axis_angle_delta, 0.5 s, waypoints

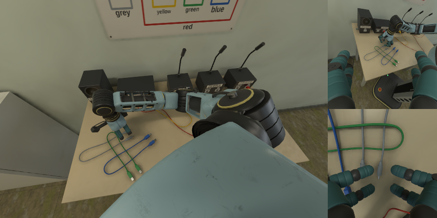R 416 -77 44, 4 0 -100, 99 -11 4, 24, tips 18 -20 109, 19 20 109, -19 21 109, -19 -21 109. L 326 297 361, 31 -81 -49, -81 -49 31, 112, tips 19 66 131, 19 -66 131, -19 -66 131, -19 66 131. Base. Head -45 56. Camera 102 -49 579, 39 -40 -83, -71 -71 0

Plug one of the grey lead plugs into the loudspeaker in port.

right position: -0.3 0.8 -1.7; rotation: -0.03 0.30 -0.95 7.5; gripper: 2.5; thumb: 0.0 -0.1 0.0; index: 0.0 0.1 0.0; middle: 0.0 0.1 0.0; ring: 0.0 0.0 0.0
left position: 0.0 -0.1 0.0; rotation: 0.36 -0.88 -0.30 0.1
base: 0.0 0.0 0.0
